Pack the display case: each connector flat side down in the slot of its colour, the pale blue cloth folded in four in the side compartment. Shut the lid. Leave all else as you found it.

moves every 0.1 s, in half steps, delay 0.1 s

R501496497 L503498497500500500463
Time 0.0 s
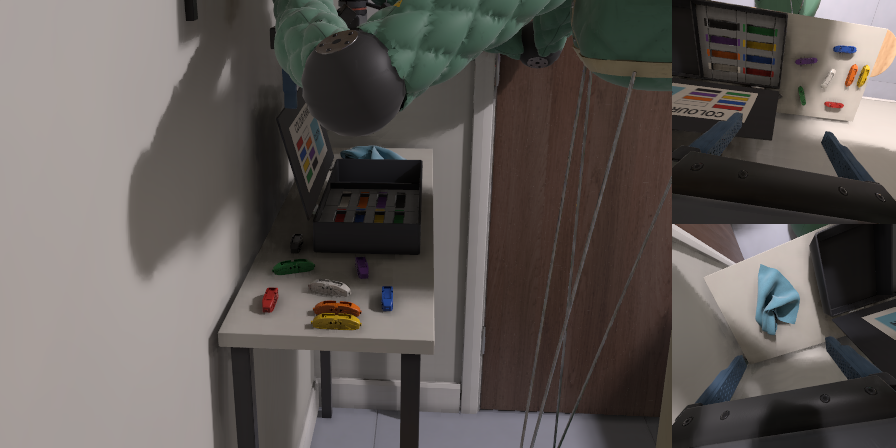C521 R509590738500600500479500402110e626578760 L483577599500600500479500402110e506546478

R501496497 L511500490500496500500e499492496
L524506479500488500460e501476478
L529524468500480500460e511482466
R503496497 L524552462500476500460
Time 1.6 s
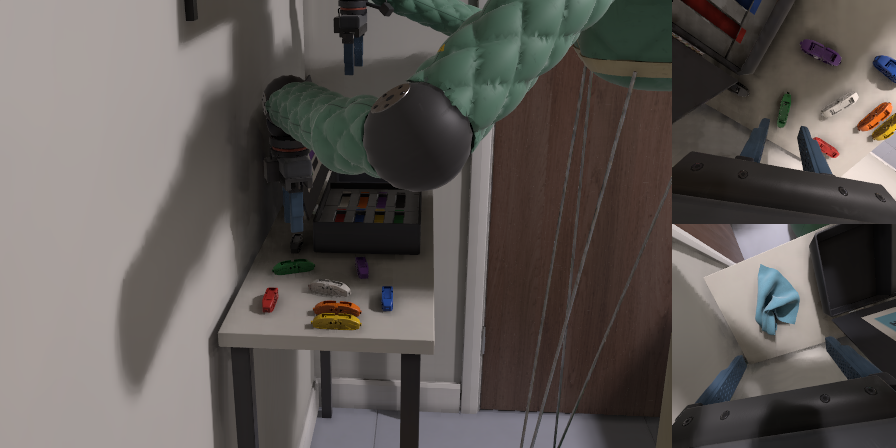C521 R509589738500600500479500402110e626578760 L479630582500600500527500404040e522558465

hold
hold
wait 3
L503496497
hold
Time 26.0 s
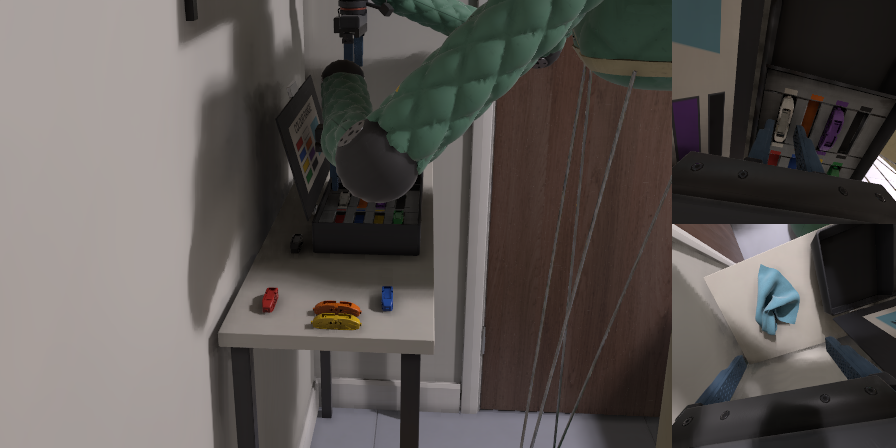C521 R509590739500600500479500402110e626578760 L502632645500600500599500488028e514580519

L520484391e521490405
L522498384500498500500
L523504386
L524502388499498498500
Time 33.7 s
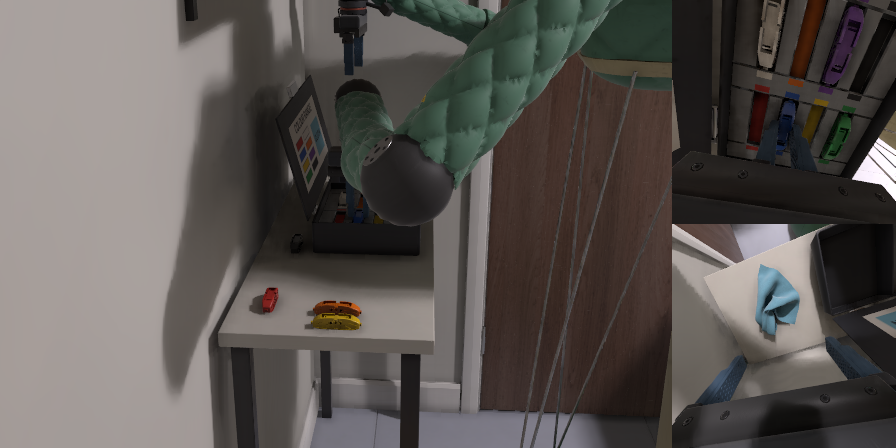C521 R509589738500600500479500402110e626578760 L508638618500600499599500489017e522579493

L501500497500500500514
L501500497500500500511
hold
hold
L501486497
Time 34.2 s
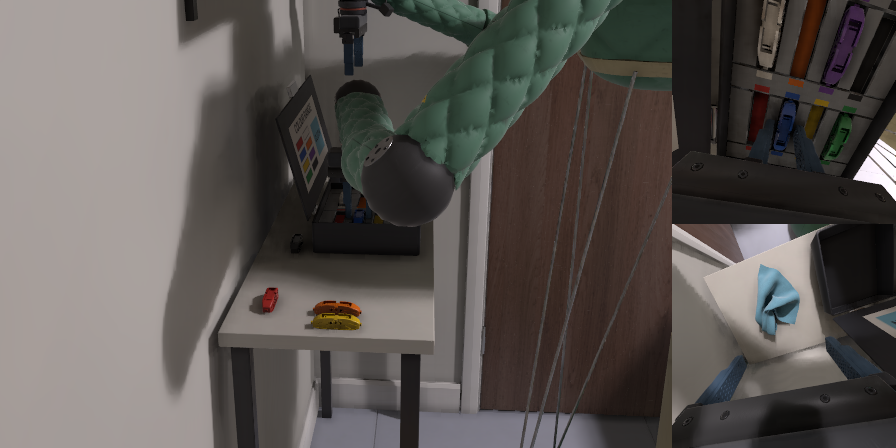C521 R509590738500600500479500402110e626578760 L508638618500600500599500489028e522580493

L501464496
L493450481
L480446456
L466462429500500500512
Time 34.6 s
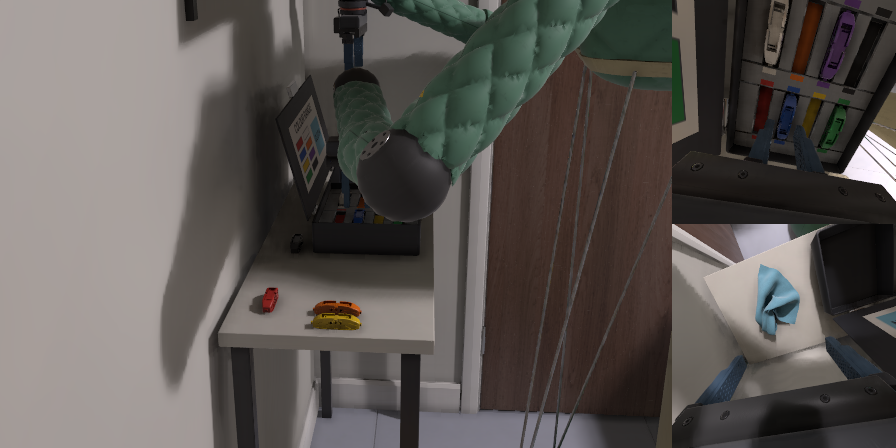C521 R509590739500600500479500402110e626578760 L507632616500600500599500489028e521578492

L456482412
L454500406
L452504407
L452504407
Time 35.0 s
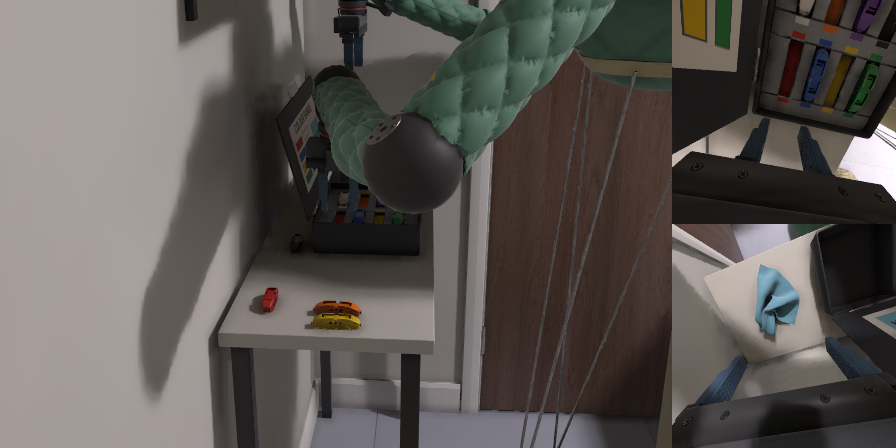C521 R509589738500600500479500402110e626578760 L497629599500600500599500489040e522569477

L451502405
L454502406
L454502406
L451504405
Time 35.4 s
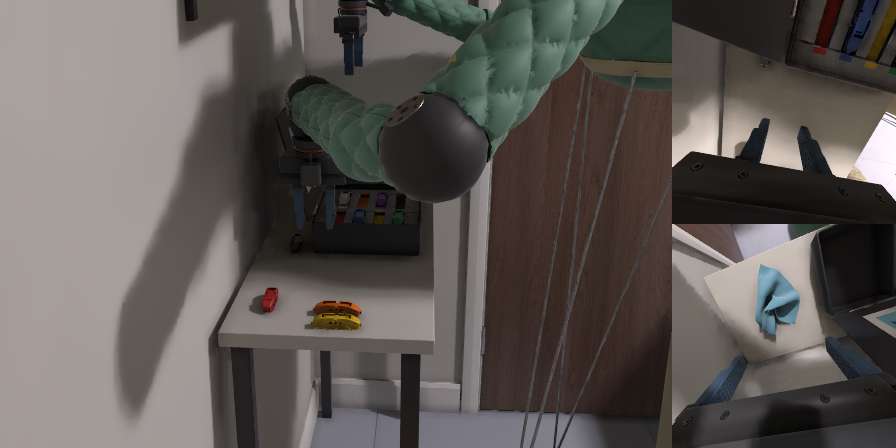C521 R509590738500600500479500402110e626578760 L488630582500600500599500489040e526561463

L451504405502500499500
L450504403
L455502410
L462502422
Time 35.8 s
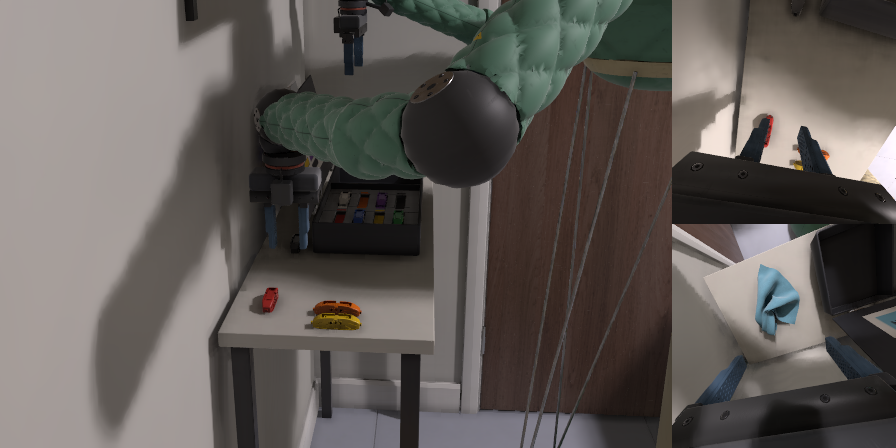C521 R509589738500600500479500402110e626578760 L476631561501600500599499489040e532553451

L472500444
L483500464
L495498485
L500498494
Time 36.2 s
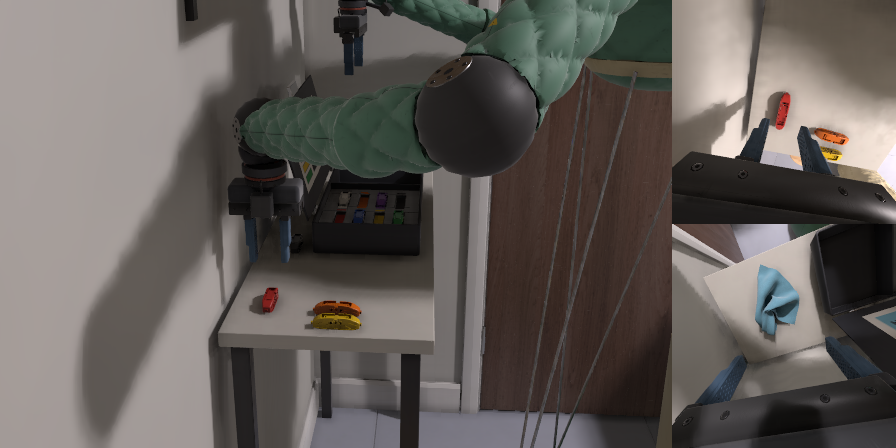C521 R509589738500600500479500402110e626578760 L470632550501600500599500489040e535548445

hold
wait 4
L503498501
hold
hold
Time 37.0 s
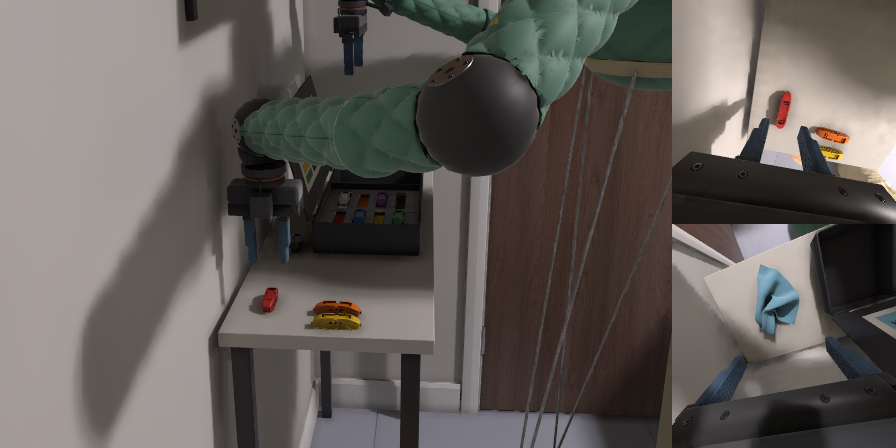C521 R509589738500600500479500402110e626578760 L470632550500600500599500489040e535548445

hold
L503520501501498502492
L503542501
L503556501
L498550501
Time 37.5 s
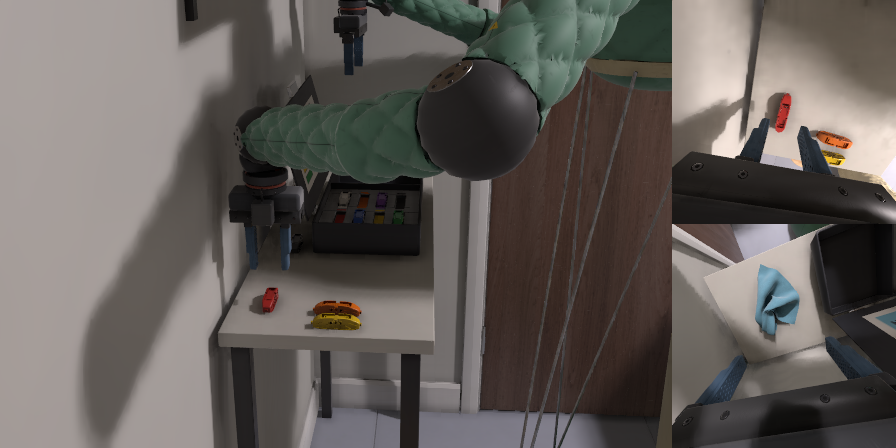C521 R509589738500600500479500402110e626578760 L471636550500600500599500490035e535550446

L501546502
L503538501
L502522499
hold
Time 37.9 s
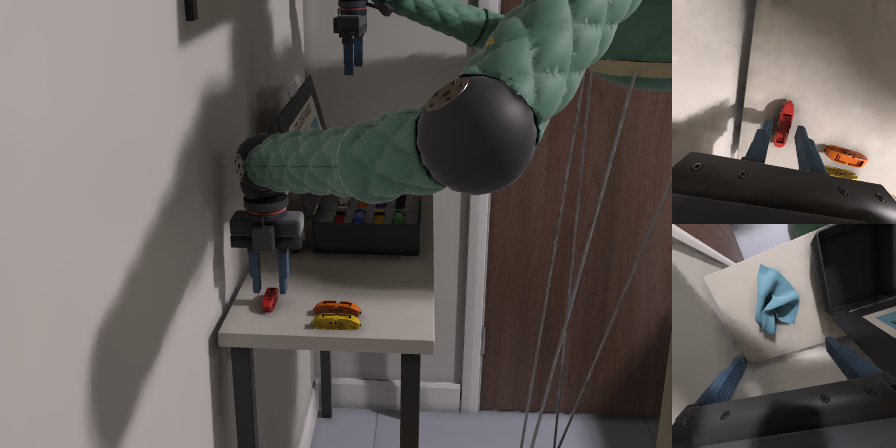C521 R509589738500600500479500402110e626578760 L470646551500600501599500490032e536554448

L502498499
L502498499500500500468
hold
hold
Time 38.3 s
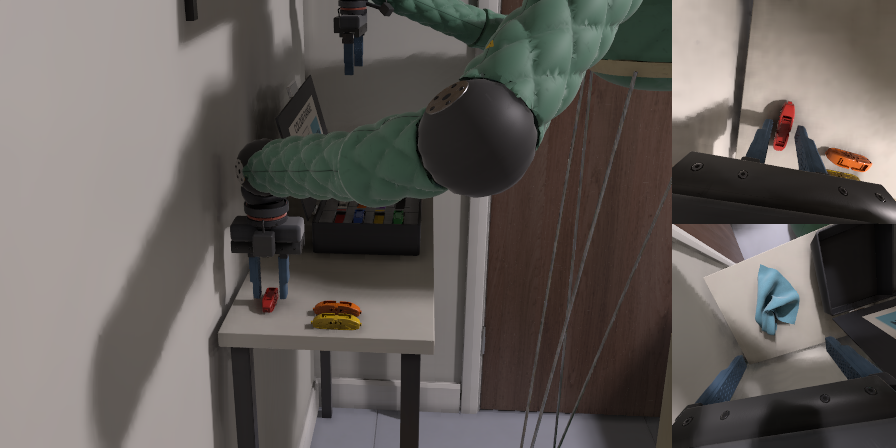C521 R509589738500600500479500402110e626578760 L470647551500600500599500490032e536555448

hold
L502492499
L502474499
L502450499
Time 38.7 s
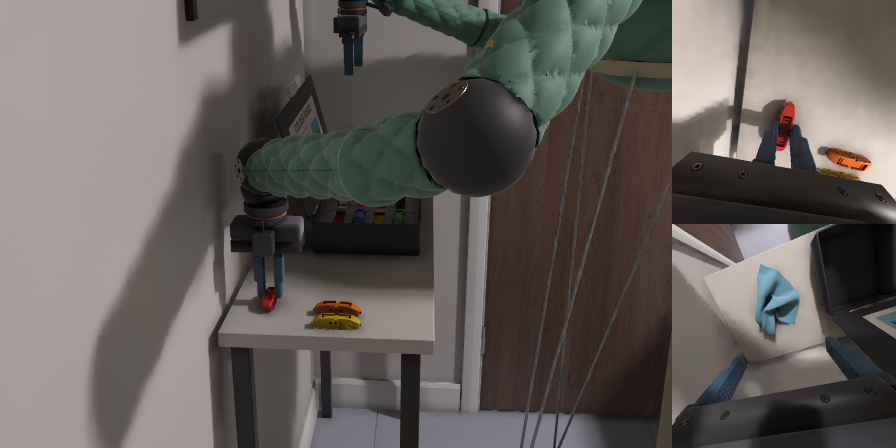C521 R509589738500600500479500402110e626578760 L470647551500600500599500490017e536554448

L506424504
L511408513
L526420542
L538444569
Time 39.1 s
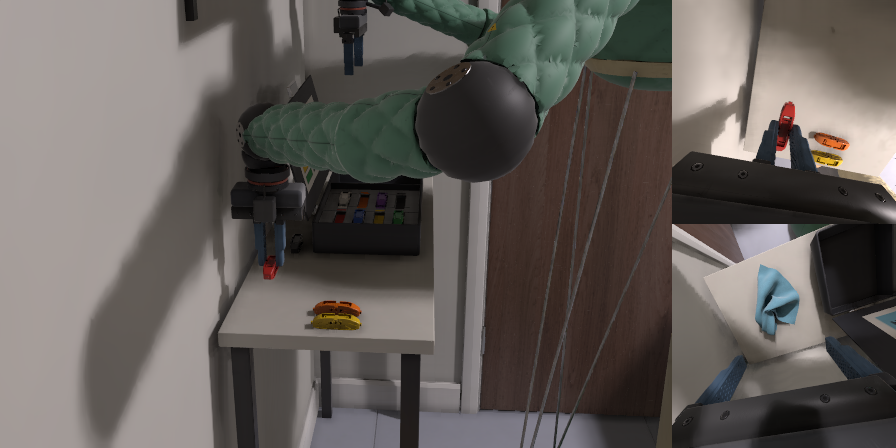C521 R509589738500600500479500402110e626578760 L471634552500600501599501490017e535550446

L549474589
L551488596
L555496599
L553496596
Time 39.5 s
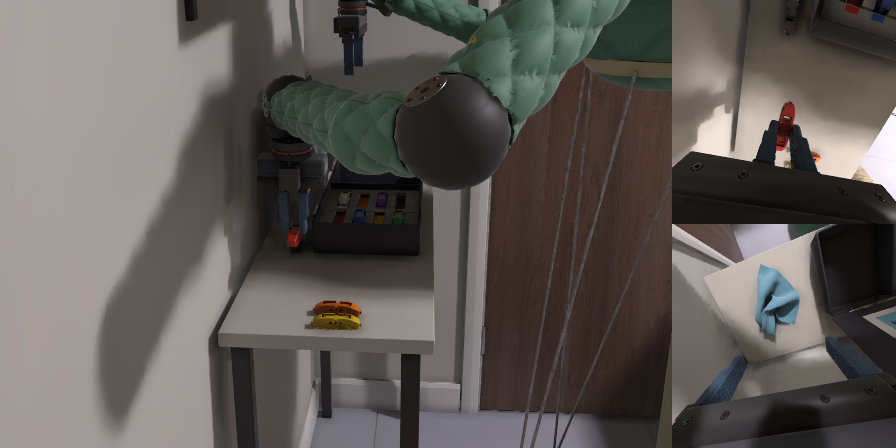C521 R509590738500600500479500402110e626578760 L480626568500600500599500490017e530554453

L552496598
L548496598
L543498602500502500500
L536498600
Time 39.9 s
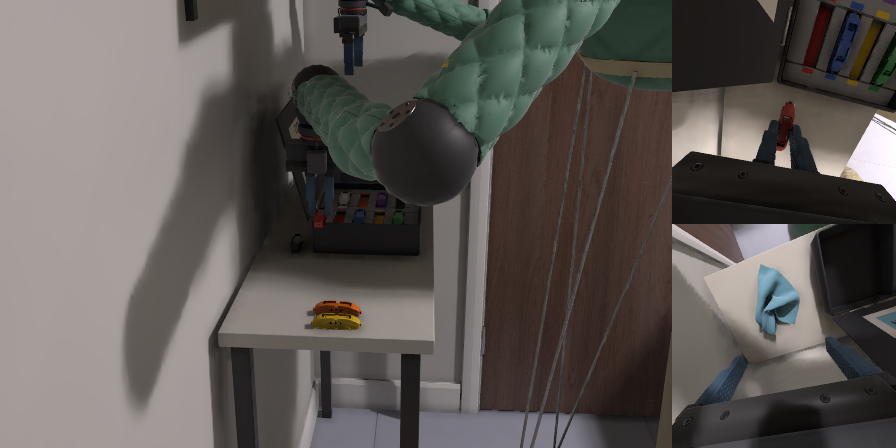C521 R509589738500600500479500402110e626578760 L492626591500600500599500490017e525563467

L529498598
L523500594
L515504573
L511508554
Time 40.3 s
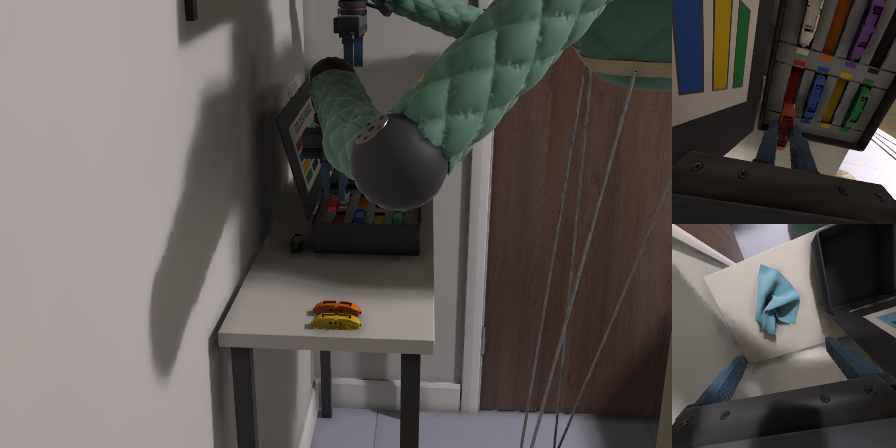C521 R509590739500600500479500402110e626578760 L497626611500600500599500489017e519571485

L508514533
L506518523
L505522513
L503520508
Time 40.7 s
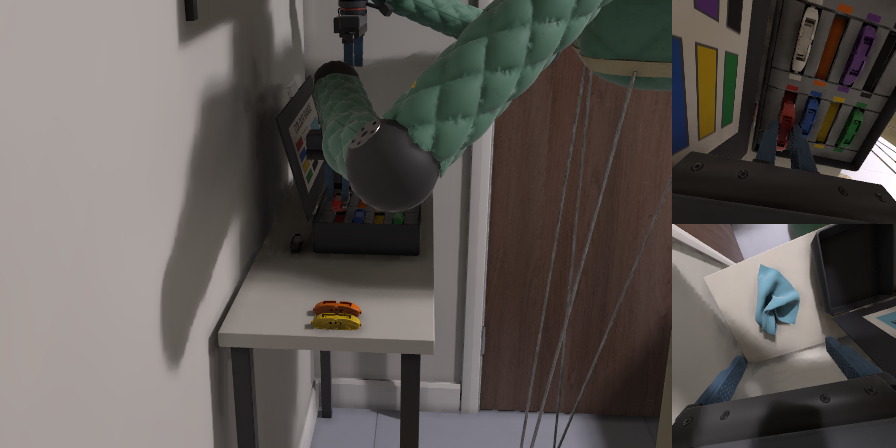C521 R509589738500600500479500402110e626578760 L498630619500600500599500489017e518575493

L503514503
hold
hold
hold
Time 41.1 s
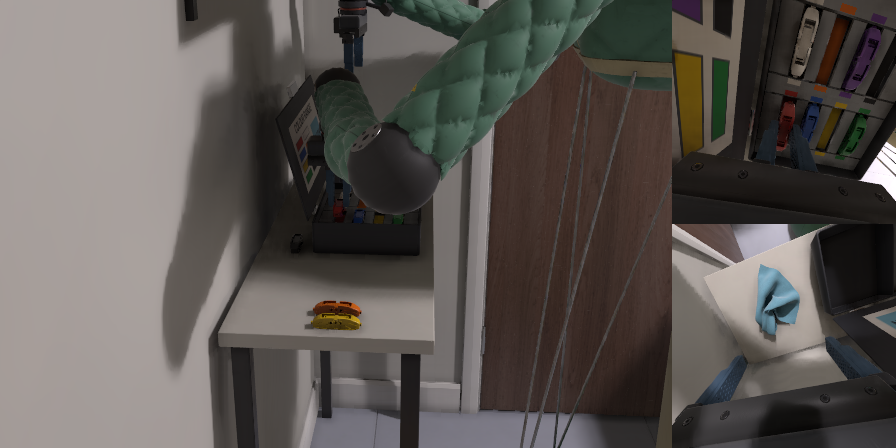C521 R509590738500600500479500402110e626578760 L499633620500600500599500489017e518576495

hold
hold
hold
L501498496
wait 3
L501508497
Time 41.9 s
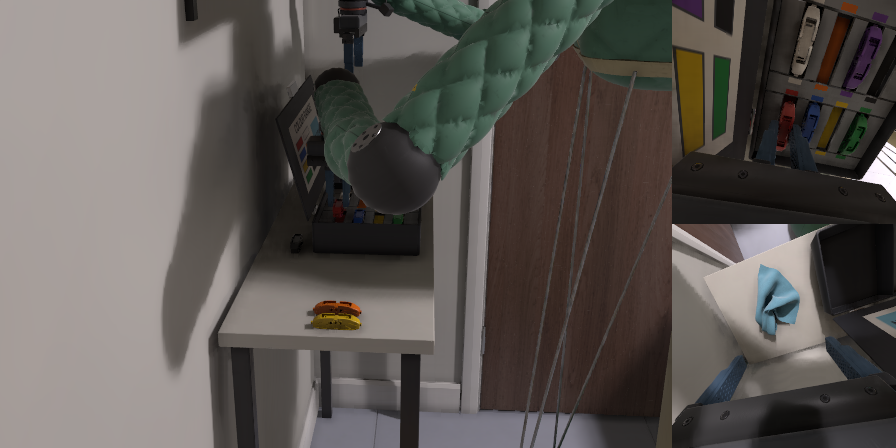C521 R509590738500600500479500402110e626578760 L499633619500600500599500489017e518576494

L501520497
L501526497500502500500
L501522497
L501512497
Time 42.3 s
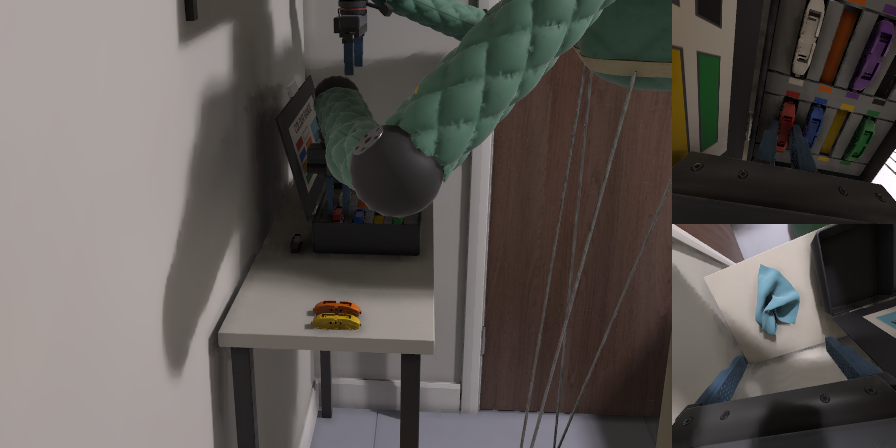C521 R509590738500600500479500402110e626578760 L498637619500600500599500489017e519577495

hold
hold
hold
L501502497501498502515
L501502497501498502511
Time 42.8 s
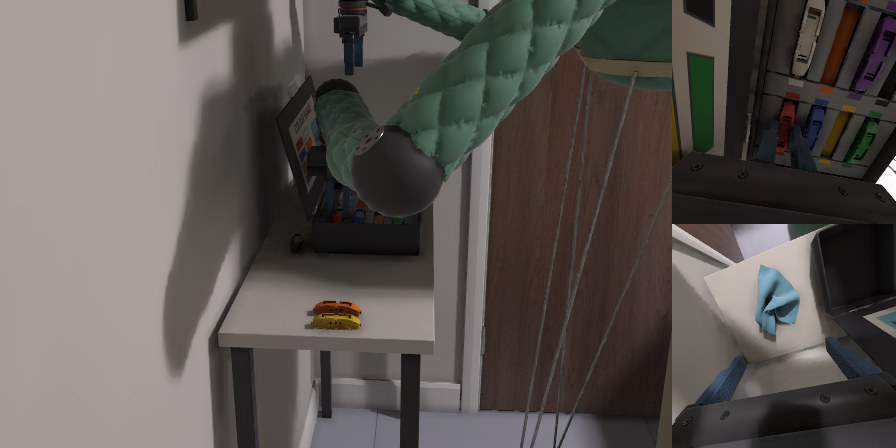C521 R509590739500600500479500402110e626578760 L499638619500600500599500488017e519577495

hold
hold
L501484497
L502462495
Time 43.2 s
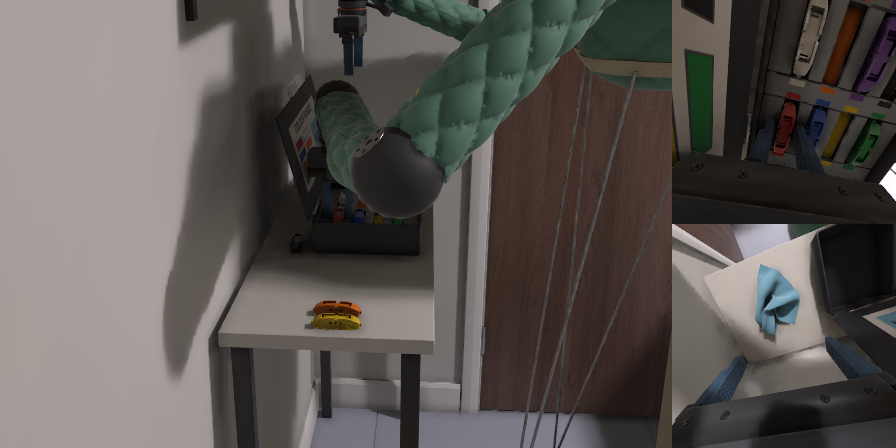C521 R509590738500600500479500402110e626578760 L498639619499600500599501489028e519577495

L503446486500496500500
L508446469500488500500
L512460451500478500500
L515478440500468500500
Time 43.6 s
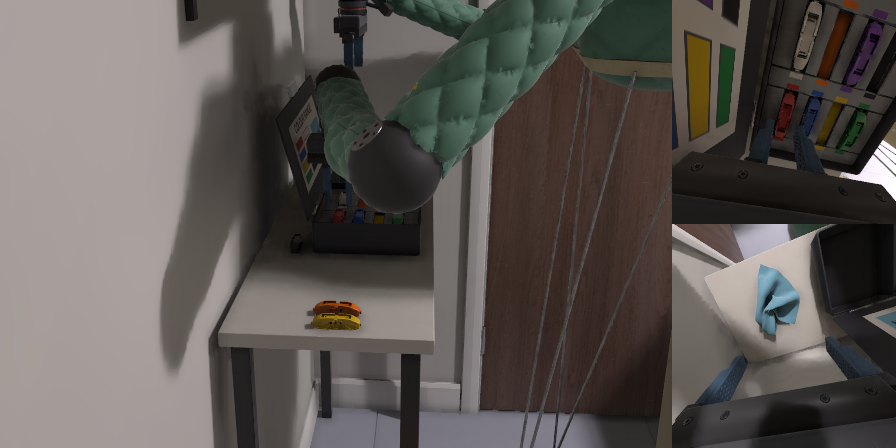C521 R509590739500600500479500402110e626578760 L499630617499600500600501492028e518575492

L516492433500462500506
L517498430500460500500
L517500428500462500500
L516500426500462500500
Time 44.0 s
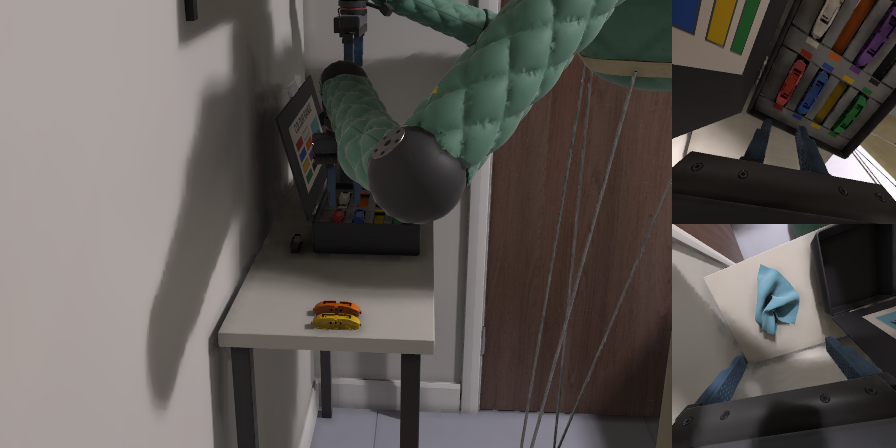C521 R509589738500600500479500402110e626578760 L501627605499600500599501514034e525574479

L514498427500462500504
L512498428500462500500
L512500426500462500500
L506502428500462500500
